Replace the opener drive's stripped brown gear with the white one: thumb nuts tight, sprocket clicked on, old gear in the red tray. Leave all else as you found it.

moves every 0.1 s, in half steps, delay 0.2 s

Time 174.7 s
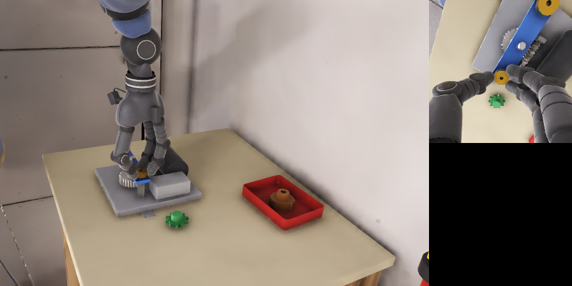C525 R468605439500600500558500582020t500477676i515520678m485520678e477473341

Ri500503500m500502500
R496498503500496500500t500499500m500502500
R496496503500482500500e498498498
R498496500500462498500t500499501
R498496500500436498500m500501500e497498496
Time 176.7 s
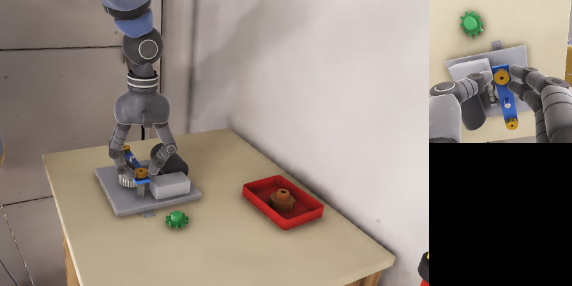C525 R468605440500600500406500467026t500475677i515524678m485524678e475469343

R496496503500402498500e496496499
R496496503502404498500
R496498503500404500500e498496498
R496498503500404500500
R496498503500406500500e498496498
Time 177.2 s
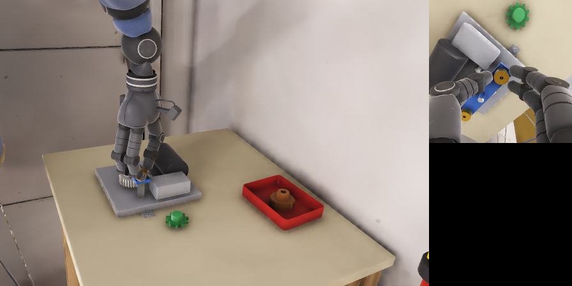C525 R468605440500600500468500405026t500475677i515524678m485524678e474467343

R496498501500404500500
R496498501500404500500e497496496
R496498501502404500500
R496498501502404500500e497498496
R496498501500402500500
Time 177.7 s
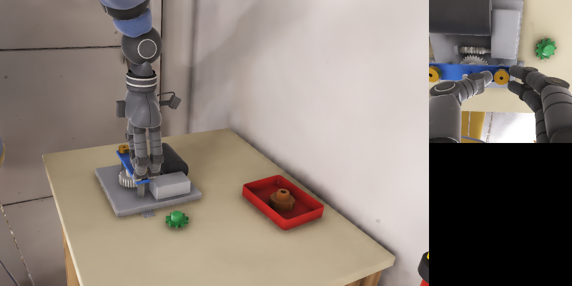C525 R468605440500600500554500416026t500475677i515524678m485524678e473465345

R496498501500404500500e498496500
R498500500500404500500
R498498500500416498500t500505500i500495500m500496500
R498498500500440500500e497500494
R498498500500466500500t500505500m500496500
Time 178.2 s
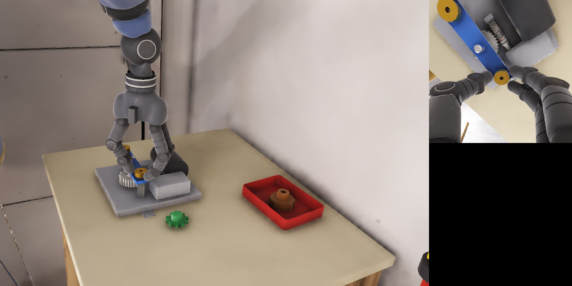C525 R467605440500600500599500490026t500475677i515524678m485524678e472464345

Rt500499500i500495500m500496500
Ri500501500m500496500
Ri500501500m500495500
Rt500504498i500497499m500499499
R496498501500508500500t500512496i500491497m500494497
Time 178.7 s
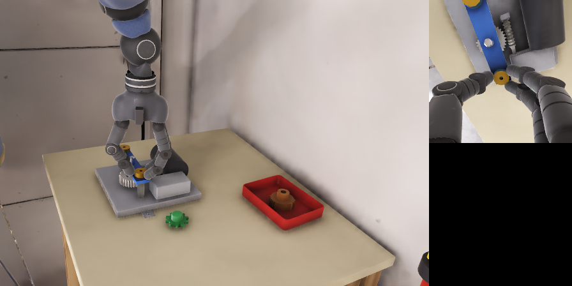C525 R468605440500600500599500511020t500476677i515519678m485518678e471463345

R496498503500524500500t500513496i500490497m500493497
R498498502500546500500t500513496i500490497m500491497e503506495
R498498502500572500500i500490497m500490497
R499498504500588500500t500514494i500489496m500490496e505508493
R498498502500594500500t500515494i500488496m500489496
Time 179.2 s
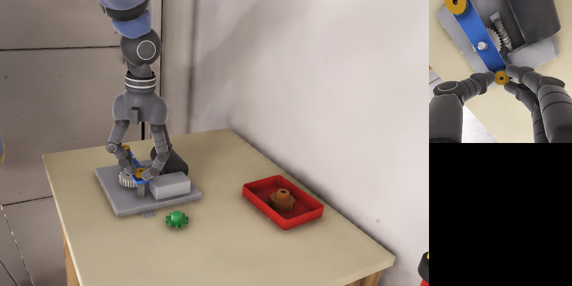C525 R467605440500600500599500486015t500479676i515517678m485517677e472464345

R498498502500594500500t500518493i500486495m500486495e503508495
R498498502498594500500
R498496502498594500500t500518492m500487495
R500498502500596500500e505510493
R500498502500594500500
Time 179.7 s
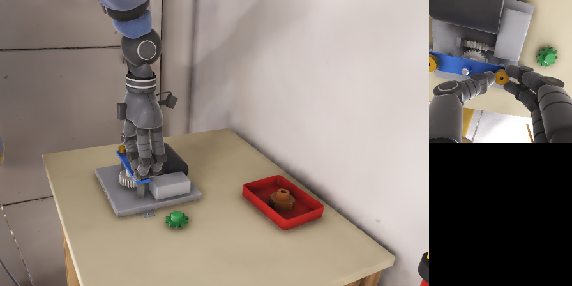C525 R468605440500600500553500415014t500480676i515517678m485517677e473465345

R500496502500594500500e503508493
R500498502498594500500
R500498500498596500500e503508493
R500496500500592498500
R498496500500592498500e502508491
